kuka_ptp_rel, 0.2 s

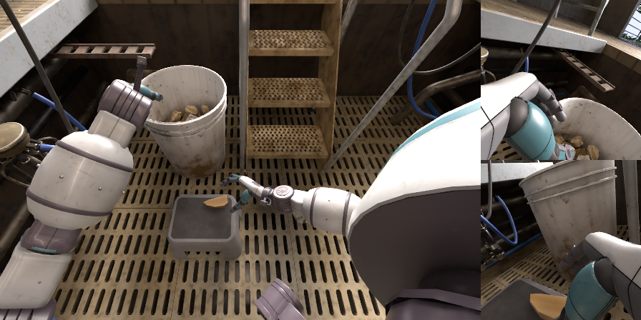R joints 15 37 -14 100 132 1 -48, 557 -274 298, 41 65 -64, 90 -42 15, 105, tips 22 -5 153, 30 121 155, 6 121 154. L joints 90 10 -60 98 6 -71 112, 858 -226 696, 34 -68 -65, -89 -45 0, 40, tips 21 -28 153, 30 -89 154, 6 -88 155. Torso joints 184. Camera 261 -51 1110, 40 -40 -82, -71 -71 0

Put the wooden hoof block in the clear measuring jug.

R: PTP_REL {A1 2.27, A2 -2.70, A3 -0.64, A4 -3.18, A5 -1.51, A6 -1.01, A7 -0.39}
R: GRIP(90.1)
R: SET_thumb({thumb_x 0.1, thumb_y 6.8, thumb_z 0.0})
R: SET_index({index_x 0.0, index_y -6.9, index_z 0.0})
R: SET_middle({middle_x 0.0, middle_y -7.1, middle_z 0.0})
L: PTP_REL {A1 -0.01, A2 0.01, A3 0.01, A4 0.09, A5 -0.03, A6 -0.06, A7 0.00}
L: GRIP(40.7)
